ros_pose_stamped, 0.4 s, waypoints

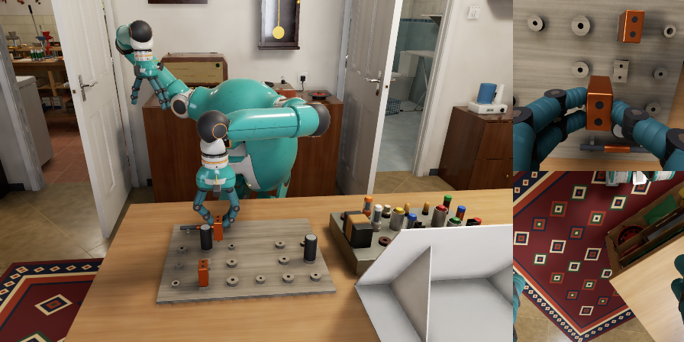R 301 -219 314, 0 0 -100, 0 100 0, 126, tips 0 -75 146, 12 74 147, -12 74 147. L 620 266 148, 0 0 -100, 53 -85 0, 16, tips 0 17 145, 12 -16 146, -12 -16 146. Base. Camera 1225 681 610, -81 -41 -41, -46 89 0
right_pose: {position: {x: 0.3012, y: -0.2187, z: 0.3143}, orientation: {x: 0.000, y: 1.000, z: 0.000, w: 0.000}}
right_gripper: {position: 0.1261}
right_thumb: {thumb_x: 0.0000, thumb_y: -0.0749, thumb_z: 0.1456}
right_index: {index_x: 0.0115, index_y: 0.0736, index_z: 0.1467}
right_middle: {middle_x: -0.0115, middle_y: 0.0736, middle_z: 0.1467}
left_pose: {position: {x: 0.6196, y: 0.2658, z: 0.1480}, orientation: {x: 0.961, y: 0.276, z: -0.001, w: 0.002}}
left_gripper: {position: 0.0160}
left_thumb: {thumb_x: 0.0000, thumb_y: 0.0172, thumb_z: 0.1445}
left_index: {index_x: 0.0115, index_y: -0.0159, index_z: 0.1459}
left_middle: {middle_x: -0.0115, middle_y: -0.0159, middle_z: 0.1461}
base: {forward: 0.0000, left: 0.0000, turn_left: 0.000}

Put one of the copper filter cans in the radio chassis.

right_pose: {position: {x: 0.3010, y: -0.2185, z: 0.3144}, orientation: {x: 0.000, y: 1.000, z: 0.000, w: 0.000}}
left_pose: {position: {x: 0.5287, y: 0.3778, z: 0.1742}, orientation: {x: 0.960, y: 0.280, z: -0.002, w: 0.001}}
left_gripper: {position: 0.0014}
left_thumb: {thumb_x: 0.0000, thumb_y: -0.0050, thumb_z: 0.1343}
left_index: {index_x: 0.0115, index_y: 0.0001, index_z: 0.1392}
left_middle: {middle_x: -0.0115, middle_y: 0.0006, middle_z: 0.1393}
base: {forward: 0.0000, left: -0.0001, turn_left: 0.000}
